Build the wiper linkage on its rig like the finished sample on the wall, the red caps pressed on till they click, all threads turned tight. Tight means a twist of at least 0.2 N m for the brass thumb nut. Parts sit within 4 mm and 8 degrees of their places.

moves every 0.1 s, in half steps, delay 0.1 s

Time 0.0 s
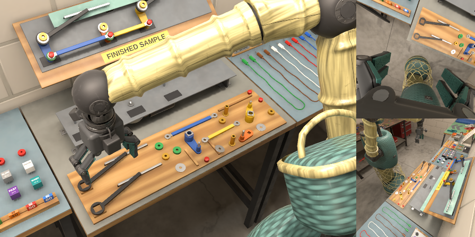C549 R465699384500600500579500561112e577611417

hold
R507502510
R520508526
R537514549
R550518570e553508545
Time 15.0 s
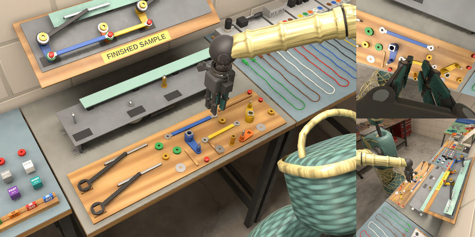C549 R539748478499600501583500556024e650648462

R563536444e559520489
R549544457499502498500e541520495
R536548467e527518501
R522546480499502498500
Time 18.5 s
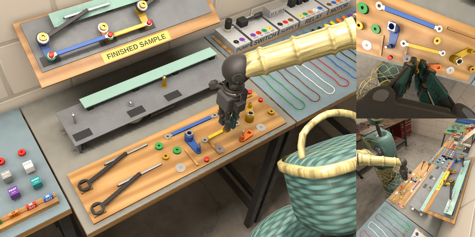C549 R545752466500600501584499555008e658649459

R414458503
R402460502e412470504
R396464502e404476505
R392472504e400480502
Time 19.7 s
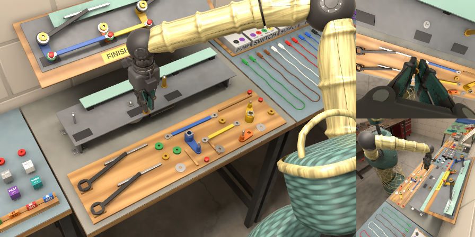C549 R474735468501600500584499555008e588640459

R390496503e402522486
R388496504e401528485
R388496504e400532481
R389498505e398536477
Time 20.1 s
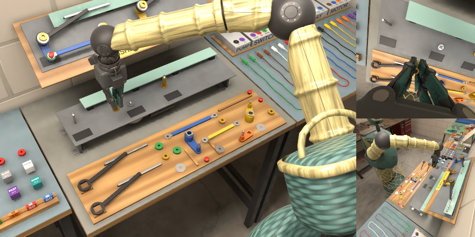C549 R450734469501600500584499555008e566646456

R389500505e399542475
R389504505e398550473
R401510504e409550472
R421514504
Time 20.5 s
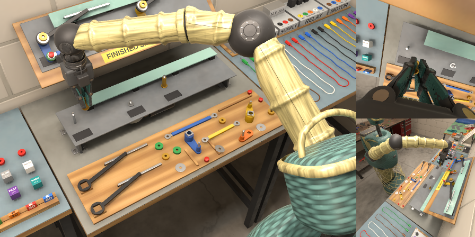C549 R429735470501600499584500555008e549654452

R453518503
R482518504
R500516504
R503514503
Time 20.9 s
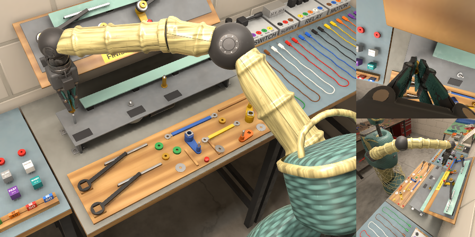C549 R420739470500600500584500555008e537661448

hold
R500502500
hold
hold
R500500500
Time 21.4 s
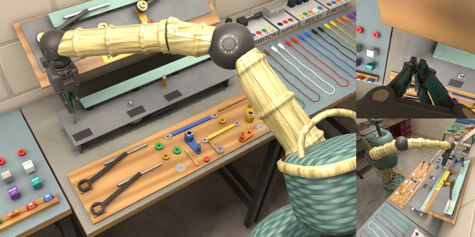C549 R420740470500600500584500555008e537661449

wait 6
R502500499
hold
hold
R500498500
hold
R500502500
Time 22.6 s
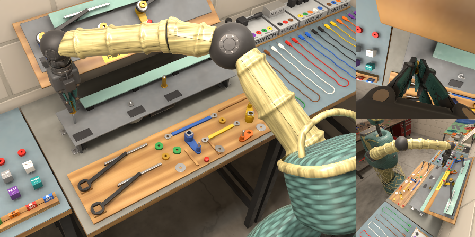C549 R421740470500600500584500555008e537661449

R500506500
R500508500
R500508500
R499508498
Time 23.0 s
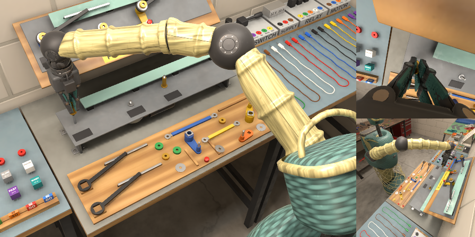C549 R421742471500600500584500555008e537662449

R499508498
hold
hold
hold
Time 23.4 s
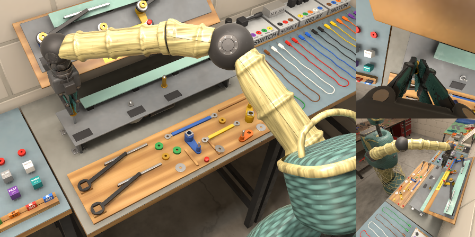C549 R421743470500600500584500555008e537662449

R500516500
R500534500
R500546500e500520511
R502546499e499522513
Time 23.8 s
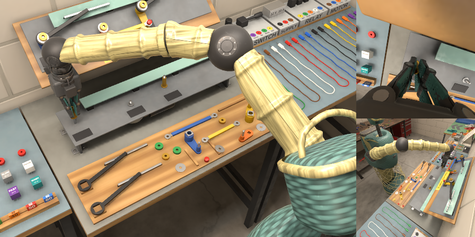C549 R421748470500600500584500555008e537663449

R500536500
R500524500
hold
R502502499
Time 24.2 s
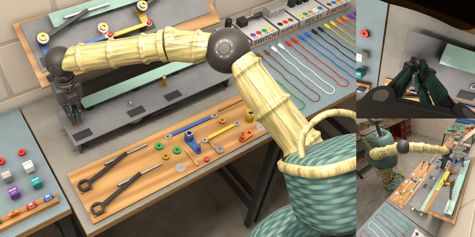C549 R421755470500600500584500555008e536667451

hold
hold
R500500500
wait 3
R500500500500500500524
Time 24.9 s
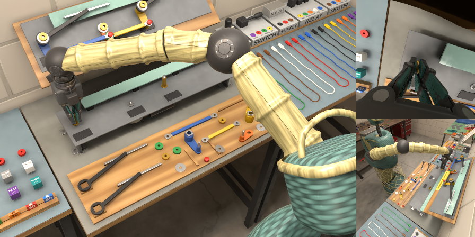C549 R421755470500600500584500555008e536667451

hold
hold
hold
hold
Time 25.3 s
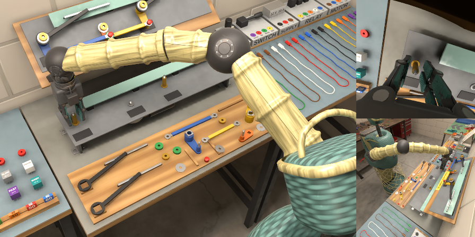C549 R421755471500600500584500555032e536667451

hold
R499478498
R502458499
R509448500
R521454502500496500518
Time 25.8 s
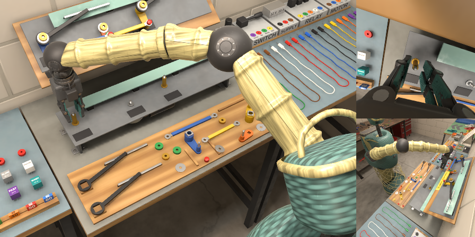C549 R421749470500600500584500555032e537665450

R550464509500488500500e554468522
R580474513500480500500e580464537
R599482517498474501500e596464543
R604492517498470501500e599470541
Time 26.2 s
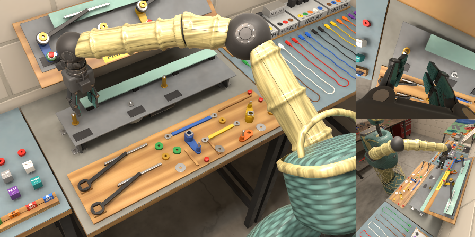C549 R434742473500600501577500563050e547658454

R604498517499464498500e601478541
R604500517499462498500e601486541
R604500517499460498500e600492539
R606502517499456498500e604498537
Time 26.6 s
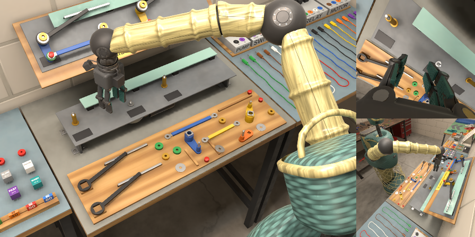C549 R456742476499600500558500582050e570652463

R606502517499454498500e605504535
R606504517499454498500e603508531
R607504518499452498500e604512528
R607502518499450498500e605518526
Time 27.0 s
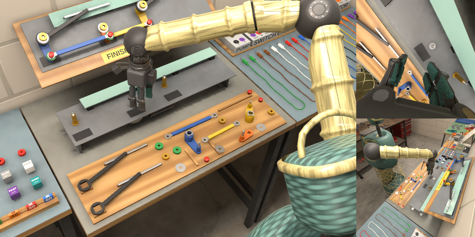C549 R479742480499600500527500596050e593653470

R604504517499450498500e604522522
R604506517499450498500e605526519
R604506517501450497500e607530514
R604506517501450497500e605534510
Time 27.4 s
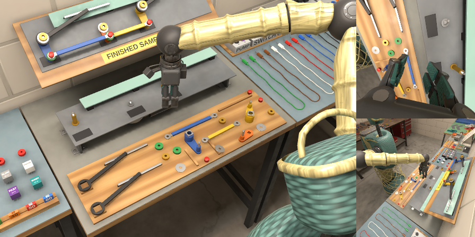C549 R502743483499600500490500599050e617657475

R603508516499450498500e605536506
R603508516499452498500e606538501
R604510517499454498500e604544498
R604512517499454498500e604548493
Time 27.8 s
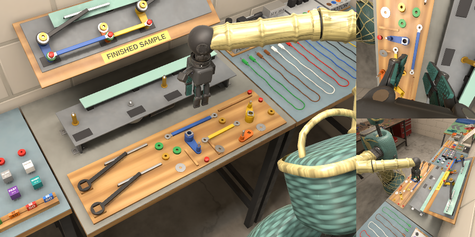C549 R525745487499600500454500589050e640665476

R604514517499456498500e603552490
R602516518501458497500e600554484
R602520518501462497500e597560481
R601524516499464498500
